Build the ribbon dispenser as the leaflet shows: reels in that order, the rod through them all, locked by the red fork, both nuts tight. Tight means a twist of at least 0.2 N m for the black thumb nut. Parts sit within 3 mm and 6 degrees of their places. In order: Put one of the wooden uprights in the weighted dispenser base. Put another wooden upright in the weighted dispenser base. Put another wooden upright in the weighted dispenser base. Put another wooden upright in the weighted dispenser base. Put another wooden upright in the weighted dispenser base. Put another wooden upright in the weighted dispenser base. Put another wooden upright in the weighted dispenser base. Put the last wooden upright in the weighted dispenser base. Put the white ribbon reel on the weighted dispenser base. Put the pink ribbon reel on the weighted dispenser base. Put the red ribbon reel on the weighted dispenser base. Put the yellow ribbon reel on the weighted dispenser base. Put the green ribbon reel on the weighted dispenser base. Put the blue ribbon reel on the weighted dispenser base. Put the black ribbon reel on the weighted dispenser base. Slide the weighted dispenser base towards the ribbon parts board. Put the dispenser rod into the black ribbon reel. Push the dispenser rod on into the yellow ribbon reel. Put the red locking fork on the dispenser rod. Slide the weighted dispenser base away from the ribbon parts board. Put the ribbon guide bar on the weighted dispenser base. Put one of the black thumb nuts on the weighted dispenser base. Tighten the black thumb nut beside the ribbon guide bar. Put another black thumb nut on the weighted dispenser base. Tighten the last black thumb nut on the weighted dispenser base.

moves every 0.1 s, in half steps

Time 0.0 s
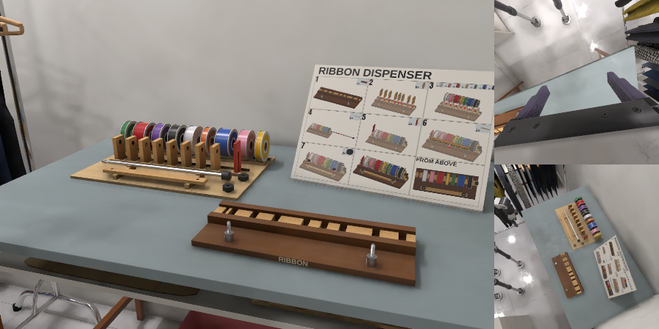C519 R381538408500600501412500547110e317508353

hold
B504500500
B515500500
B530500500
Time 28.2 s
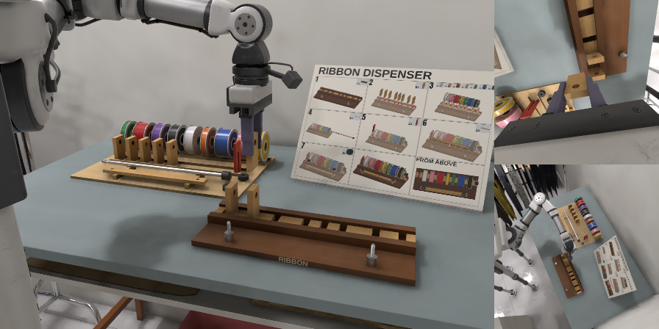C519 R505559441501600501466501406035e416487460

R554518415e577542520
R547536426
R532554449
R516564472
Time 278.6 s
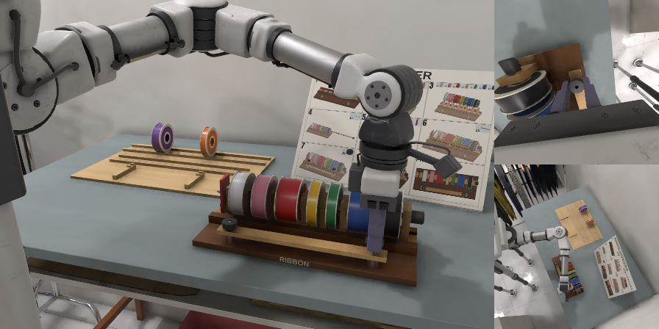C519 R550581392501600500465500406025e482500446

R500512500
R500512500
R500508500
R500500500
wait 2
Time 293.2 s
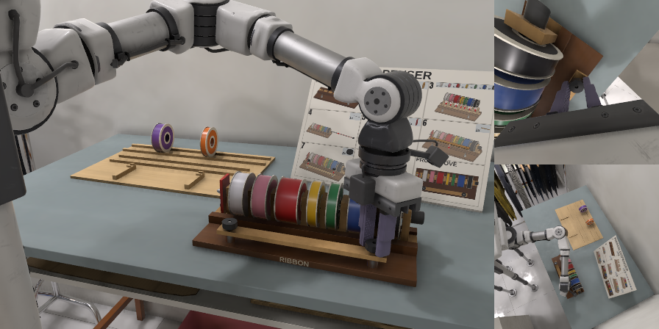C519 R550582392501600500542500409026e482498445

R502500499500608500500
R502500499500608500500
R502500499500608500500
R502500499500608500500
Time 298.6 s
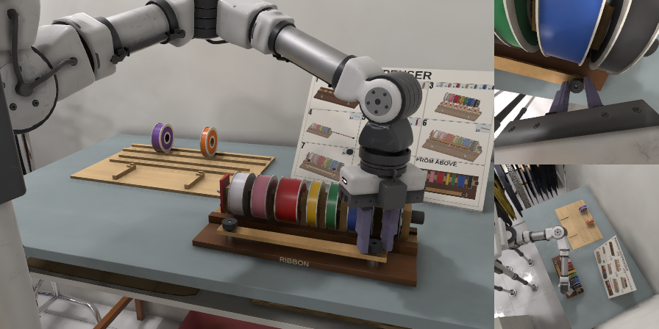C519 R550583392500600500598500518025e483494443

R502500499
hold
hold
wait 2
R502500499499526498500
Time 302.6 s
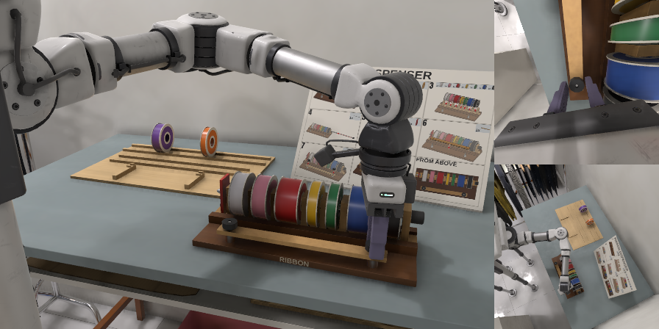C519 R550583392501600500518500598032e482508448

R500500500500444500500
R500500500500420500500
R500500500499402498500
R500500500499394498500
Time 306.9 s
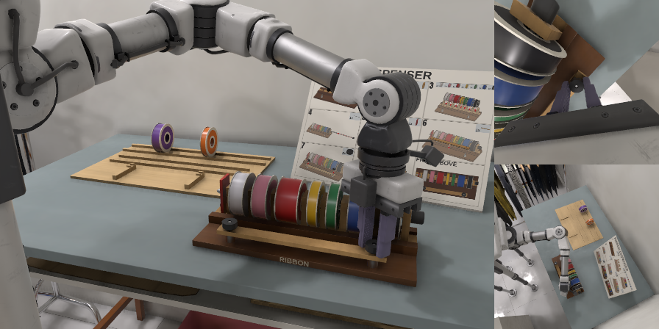C519 R550583392501600500543499410025e482499445

R502500499500610500500
R502500499500610500500
R502500499500610500500
R502500499500608500500
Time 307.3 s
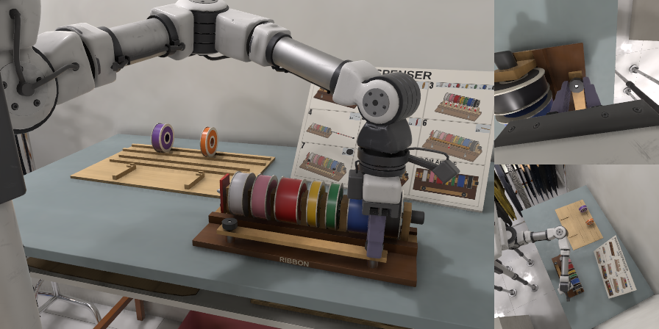C519 R550583392501600500466500406025e482502446

R502500499500608500500
R502500499501610502500
R502500499501610502500
R502500499500610500500
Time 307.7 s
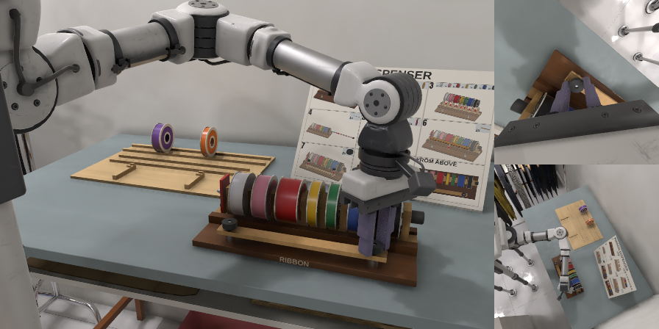C519 R550583392500600500414500450025e482504447

R502500499498610501500
R502500499498608501500
R502500499498608501500
R502500499498608501500
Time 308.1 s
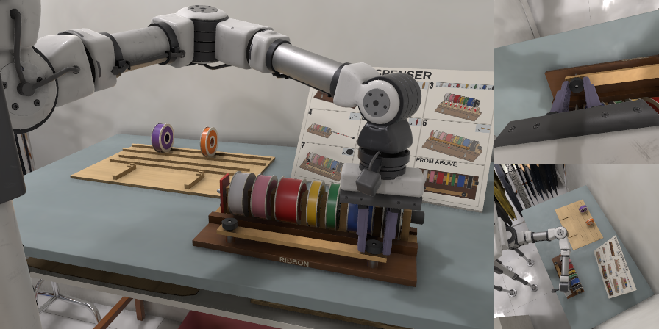C519 R550583392501600500407501536025e482506447

R502500499500608500500
R502500499500608500500e499518503
R502500499500608500500
R502500499500608500500
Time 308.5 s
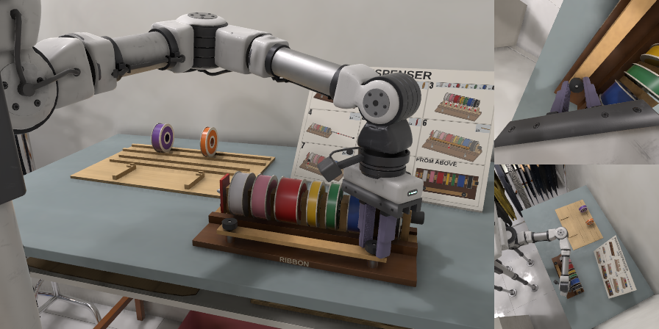C519 R550583392501600500460501592025e481509448

R502500499500602500510
R502500499501576502507
R502500499501544502500
R499500498500518500500
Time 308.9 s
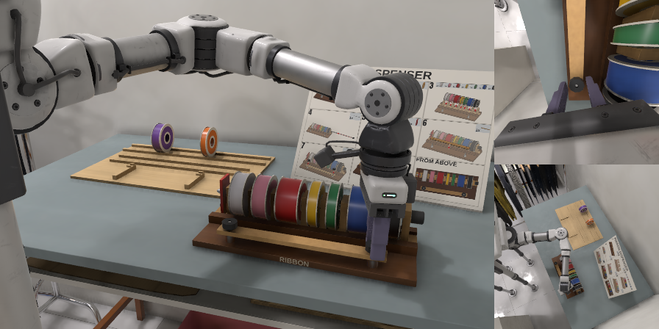C519 R550583392501600500513500599035e482509448

hold
hold
R500500500500500500500
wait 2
R500500500500474500500
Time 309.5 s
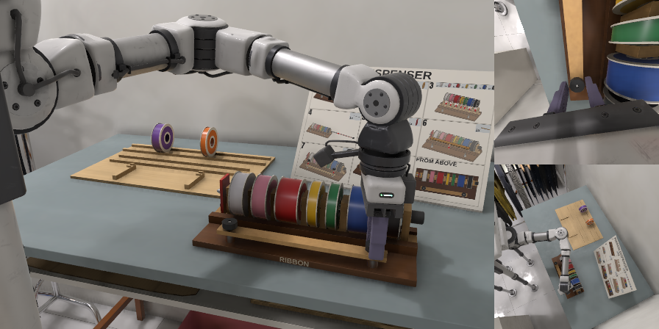C519 R550583392501600500517500598032e481509448

R500502500500444500500
R500502500500418500500
R500500500500402500500
R501498502500394500500
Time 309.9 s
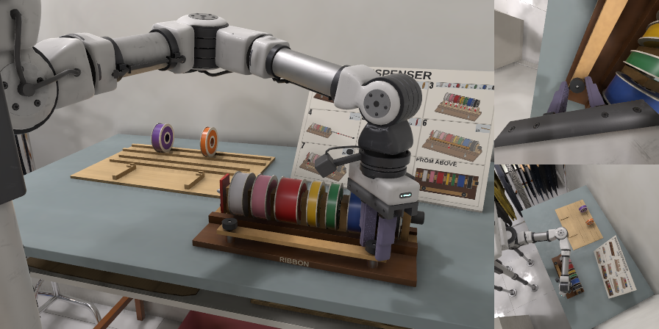C519 R550583391501600500463501593032e482509448

R501498502500392500500
R500500500500390500500
R500500500502390499500
R500500500502392499500
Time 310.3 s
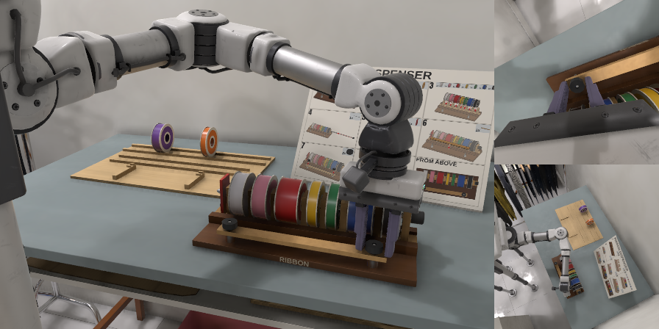C519 R550583392500600500407500538032e482507447

R500500500499392498500
R500500500499392498500
R500500500500392500500
R500500500500392500500
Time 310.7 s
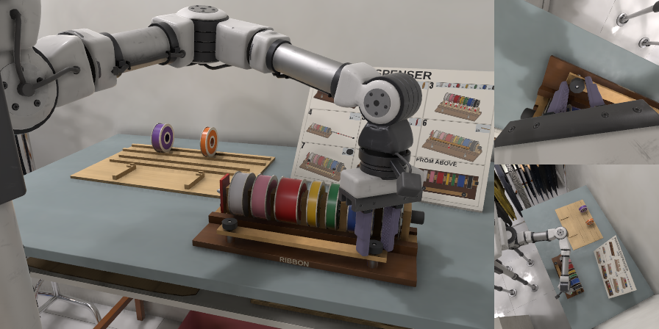C519 R550583392501600500408500460032e482505447

R500500500500390500500
R500500500502390499500
R500500500502398499488
R499500498499426498500
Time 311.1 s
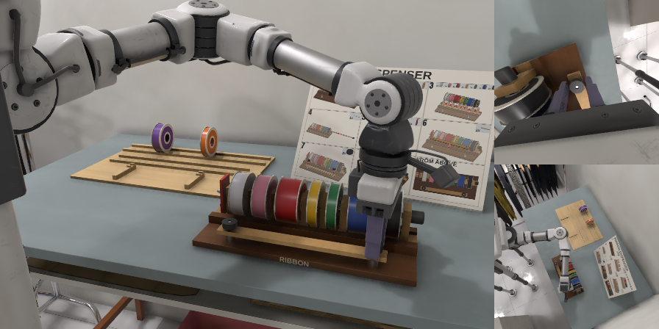C519 R550583392501600500464500407032e482503446

R500500500499456498500
R500500500500480500500
R500500500
hold
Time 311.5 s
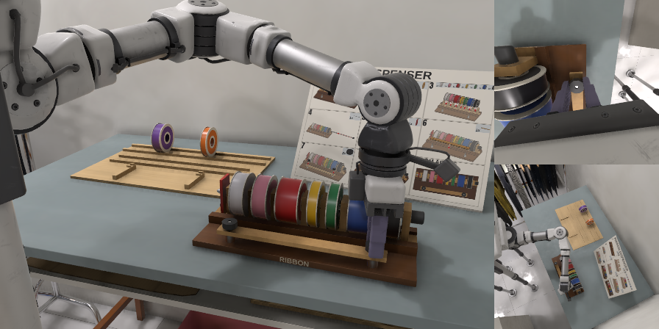C519 R550583392501600500483500401024e482503446

hold
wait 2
R500500500500528500500
R500500500500558500500
R500500500500582500500
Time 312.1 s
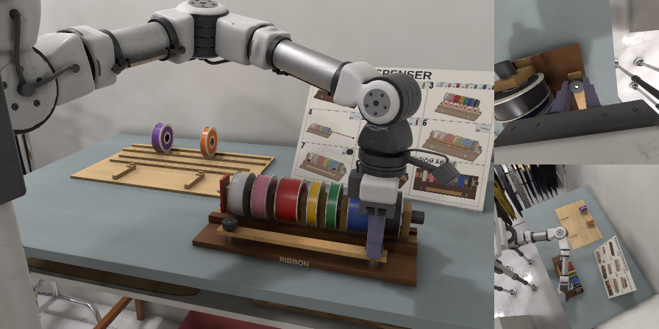C519 R550583392501600500457500410024e482503447

R500500500501600502500
R500500500501608502500
R500500500500610500500
R500500500500610500500
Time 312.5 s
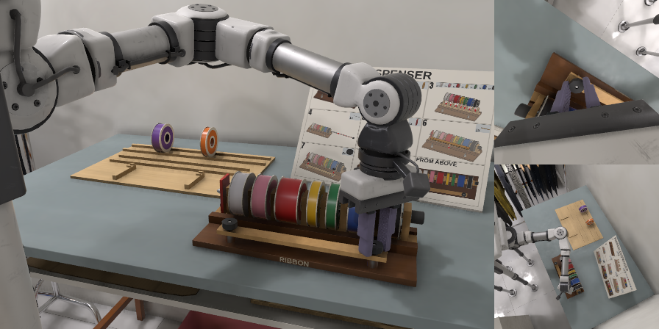C519 R550583392501600500405501467024e482505447

R500500500500608500500
R500500500501608502500
R501500502501610502500
R503500501499610503500
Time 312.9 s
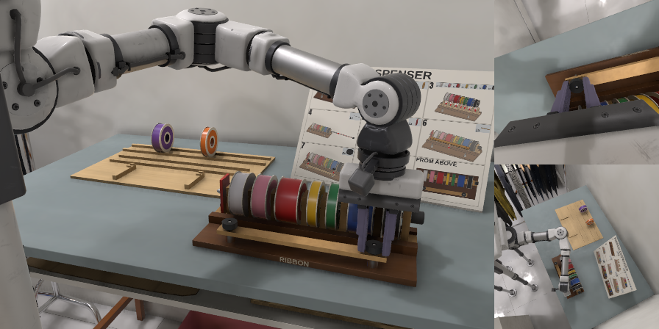C519 R550583392501600500411501546024e482507447

R503500501499610503500
R503500501500610500500
R503500501500610500500
R502500499500610500500
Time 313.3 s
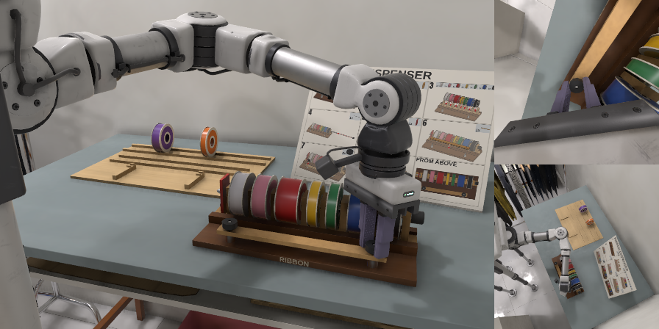C519 R549583392501600500461501592025e481508448

R500500500500464500500
hold
hold
hold
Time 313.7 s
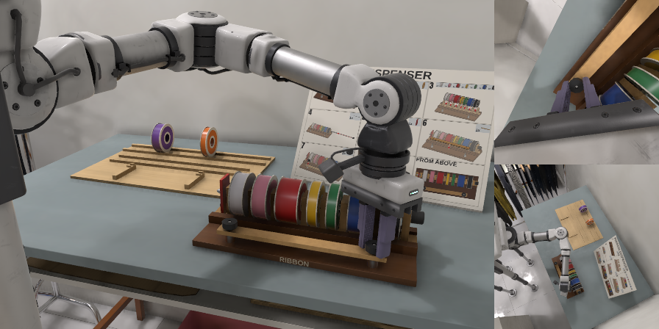C519 R550583392501600499447501585024e481508448

hold
R499500498500500500490
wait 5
R499500498500502500500
R499500498500506500500
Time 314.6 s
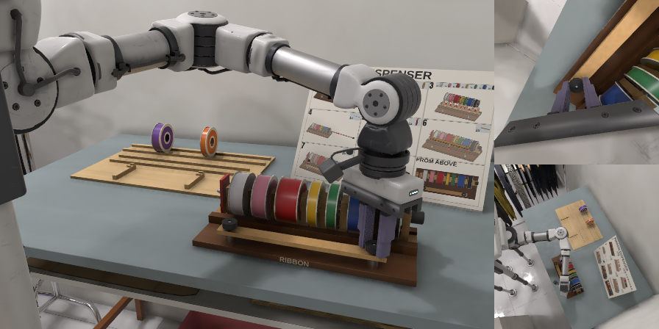C519 R550583392501600500448501585024e481508448

R499500498500510500500
R499500498500514500500
R499500498500516500500
R499500498500514500500
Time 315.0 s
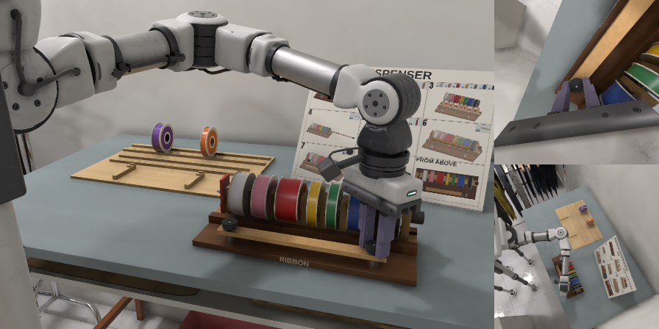C519 R550583392501600500454501589024e481508448

R499500498500510500500
R499500498500508500500
R499500498500508500500
R499500498500508500500
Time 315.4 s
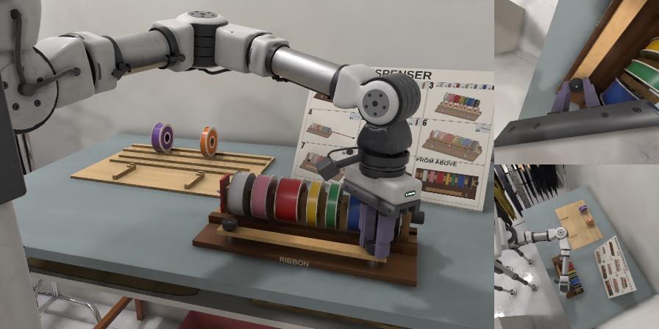C519 R550583392501600500458501591024e481508448

R499500498500508500500
R499500498500508500500
R499500498500510500500
hold
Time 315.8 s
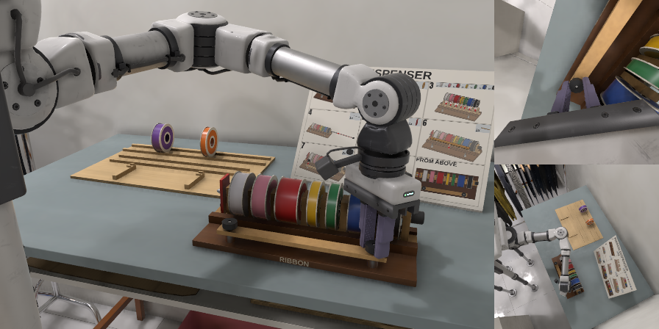C519 R550583392501600500462501592024e481508448

R499500498500508500500
R499500498500510500500
R499500498500510500500
R499500498501508502500
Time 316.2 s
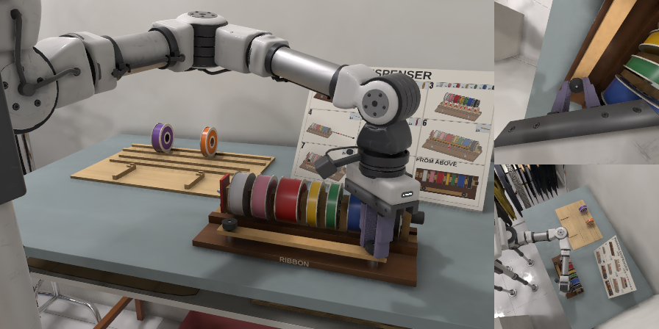C519 R550583392501600500465501594024e481508448

R499500498501508502500
R499500498500510500500
R500500500500510500500
R499500498498508501500
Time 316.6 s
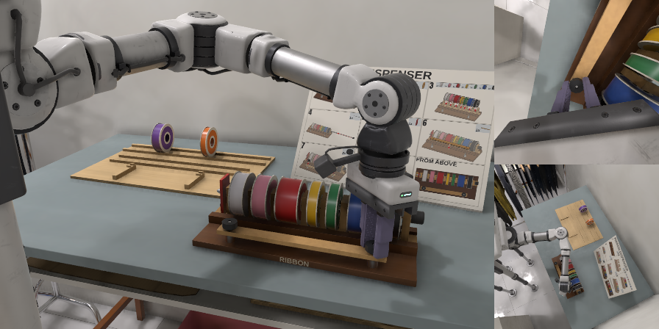C519 R550583392501600500469500595024e481508448

R499500498498508501500
R500500500500498500500
hold
hold
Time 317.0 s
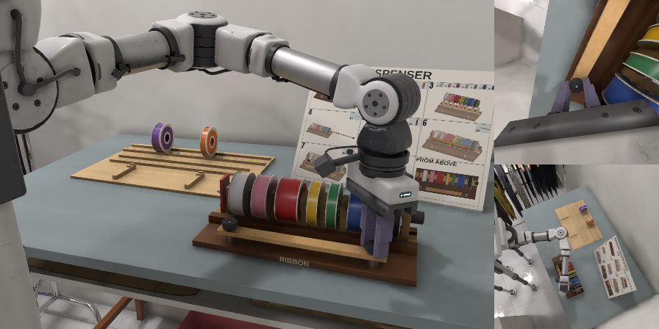C519 R550583392501600500470501595024e481508448

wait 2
R500500500500502500500
R500500500500504500500
R500500500500506500500
R500500500500508500500
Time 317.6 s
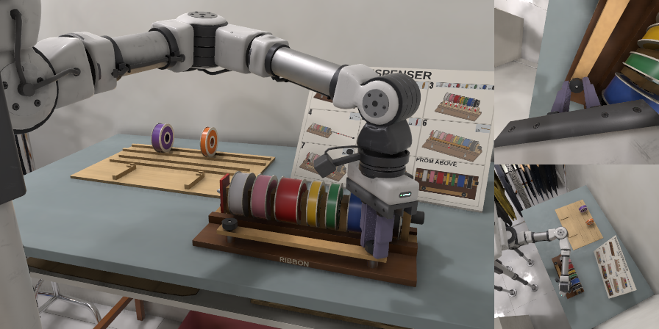C519 R550583392501600500471501596024e481508448

R500500500500508500500
hold
R500500500500506500500
hold
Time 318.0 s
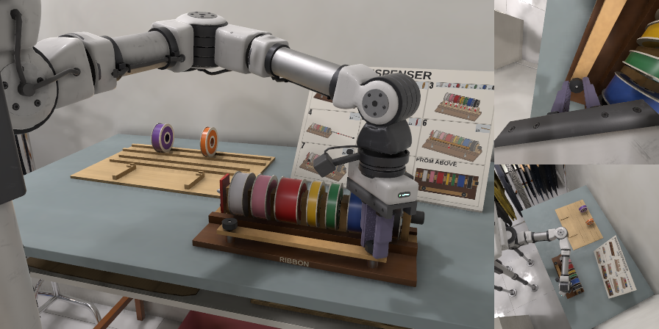C519 R550583392501600500473501596024e481508448

hold
R500500500500506500500
hold
hold
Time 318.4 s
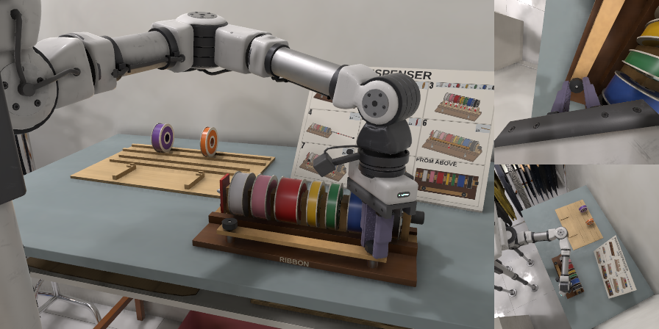C519 R550583392501600500474501597024e481508448

R500500500500506500500
hold
hold
R500500500500506500500
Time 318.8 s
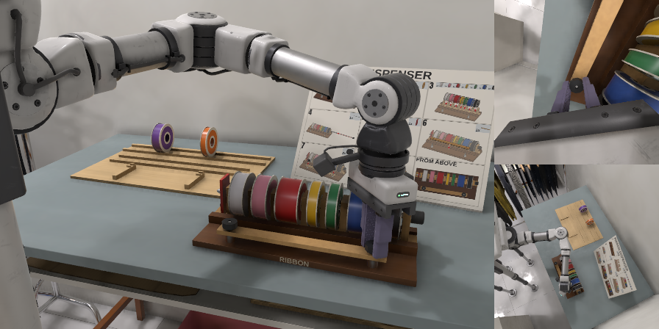C519 R550583392501600500476501597024e481508448

hold
hold
R500500500500506500500
hold
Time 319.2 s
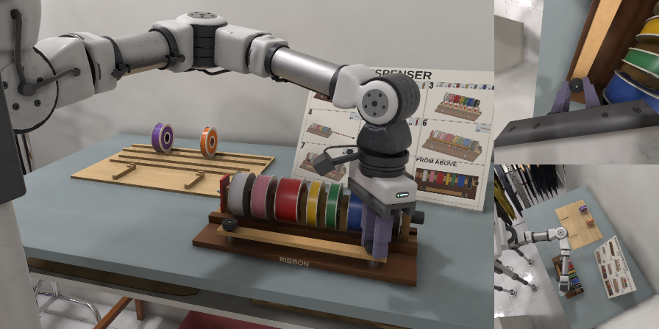C519 R550583392501600500477501597024e481508448

hold
R500500500500506500500
R500500500500508500500
R500500500500508500500
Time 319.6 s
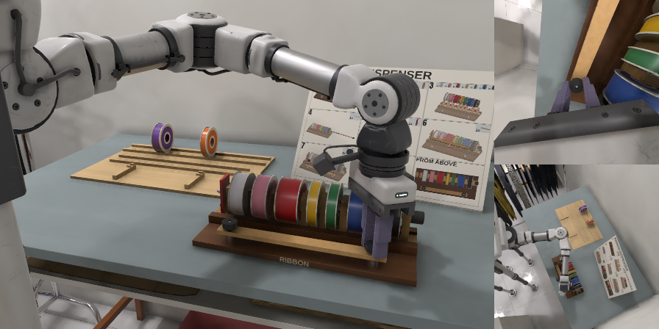C519 R550583392501600499480501598024e481508448

R500500500500500500500
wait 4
R500500500500498500516
hold
hold
hold
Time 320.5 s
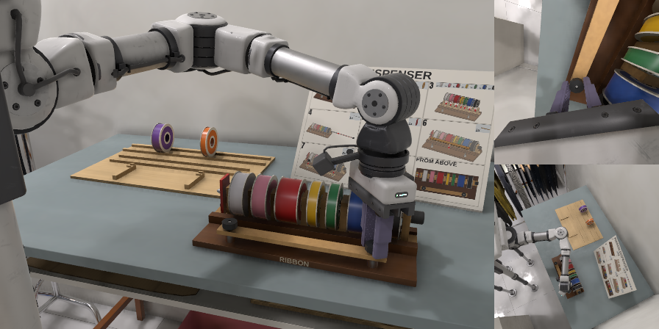C519 R550583392501600499479501598034e481508448

hold
hold
hold
R500490500
R500474500
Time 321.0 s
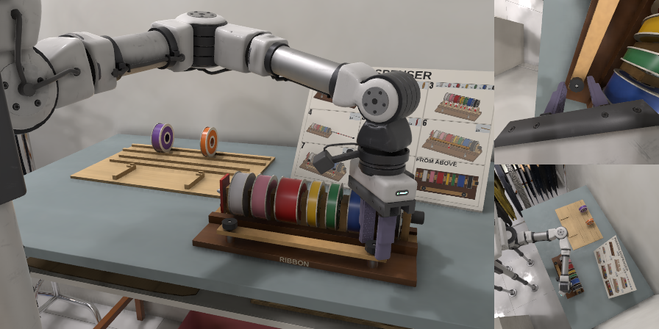C519 R550582392501600499479501598040e481508448

R500452500
R500430500
R503412501
R503402501
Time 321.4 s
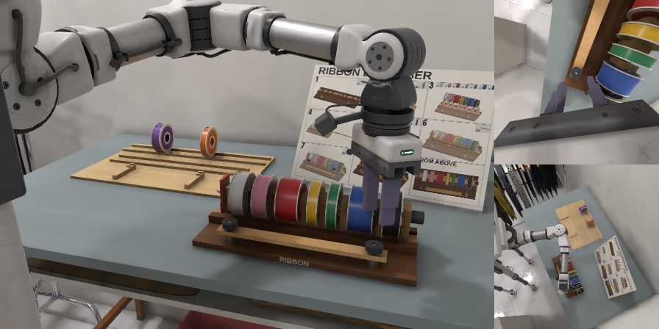C519 R550568392501600499479501598040e480501448

R500404500
R500410500
R500428500
R503450501
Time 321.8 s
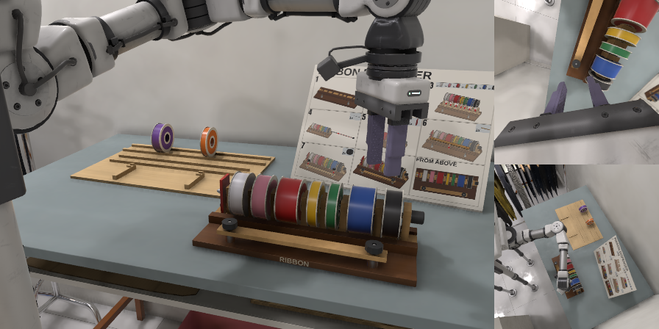C519 R550548392501600500479501598040e478492447

R501474502
R500490500
hold
hold
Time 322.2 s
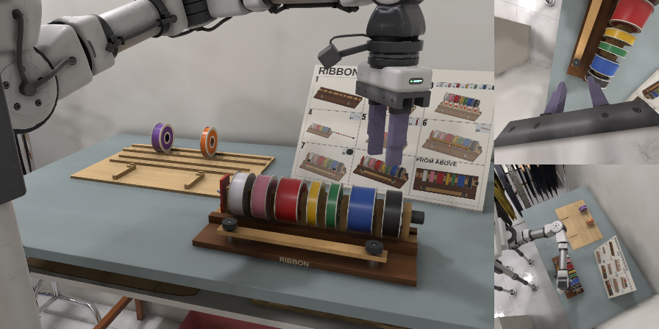C519 R550546392501600499479501598040e478491446

hold
hold
hold
hold
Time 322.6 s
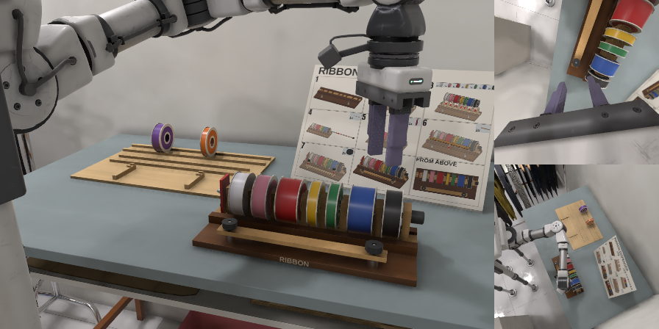C519 R550546392501600500479501598040e478491446

hold
hold
hold
hold
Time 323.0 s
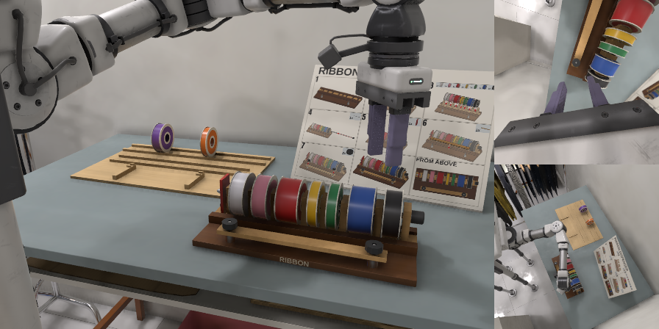C519 R550546392501600500479501598040e478491446

done
